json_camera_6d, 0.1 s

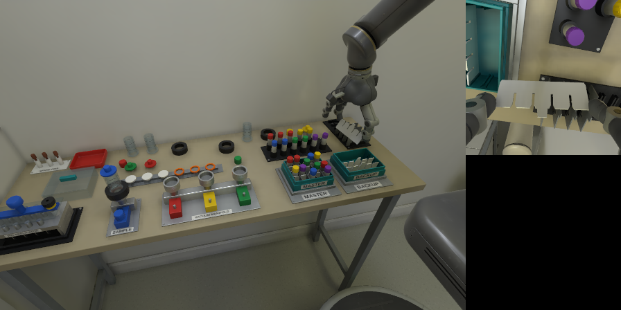R 389 -99 831, 20 72 67, -33 -59 73, 104, tips 0 -66 176, 30 100 173, 0 61 178, -30 100 174. Base. Camera 554, -4 -78 -62
{"arm": {"position": [0.389, -0.099, 0.831], "rotation": [-0.921, 0.371, -0.119, -0.333, -0.592, 0.734], "gripper": 0.104, "thumb": [0.000, -0.066, 0.176], "index": [0.030, 0.100, 0.173], "middle": [0.000, 0.061, 0.178], "ring": [-0.030, 0.100, 0.174]}, "base": [0.000, 0.000, 0.000]}

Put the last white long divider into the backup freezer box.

{"arm": {"position": [0.386, -0.088, 0.818], "rotation": [-0.953, 0.244, 0.176, -0.017, -0.629, 0.777], "gripper": 0.089, "thumb": [0.000, -0.060, 0.176], "index": [0.030, 0.100, 0.173], "middle": [0.000, 0.054, 0.178], "ring": [-0.030, 0.100, 0.173]}, "base": [0.000, 0.000, 0.000]}
